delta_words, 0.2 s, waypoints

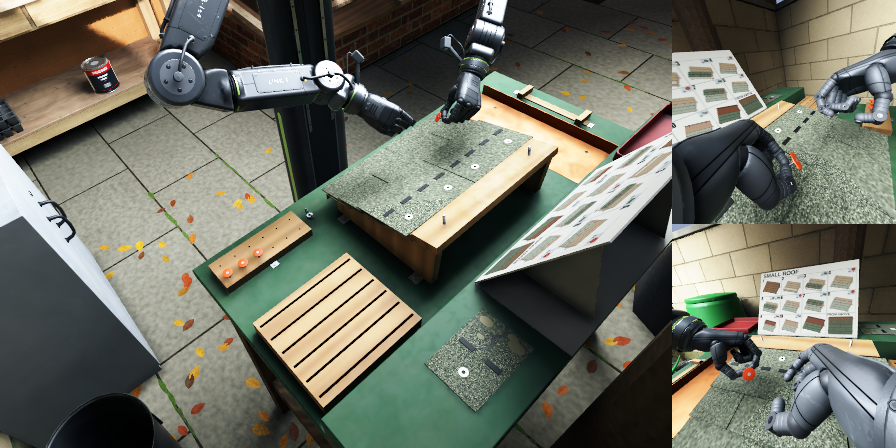R 106 615 818, 58 68 44, 63 -3 -78, 14, tips 14 21 90, 14 58 92, 6 36 62, -8 34 55, -17 33 50. L 196 645 837, -53 83 -15, -8 13 99, 0, tips 15 -32 90, 16 -43 91, 5 -37 54, -9 -35 49, -18 -34 44. Base. Camera 1625, -6 76 65, 100 8 0

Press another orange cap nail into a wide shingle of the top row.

R right 0 open 1t499500501i500500500m500500500l500500500 L left 22 up 1 near 2 ccw 10 tipleft 5t501496498i501504498m500500500r500500500l500500500 B500500500
